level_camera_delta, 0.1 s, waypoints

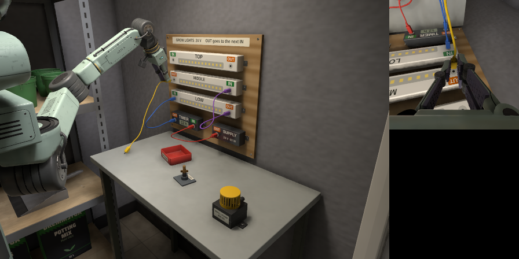R -136 202 1220, 25 84 48, -67 -21 71, 13. Base. Camera 1323, -1 35 94, 100 2 0

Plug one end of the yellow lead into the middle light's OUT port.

R507499506500500499487 B500500500
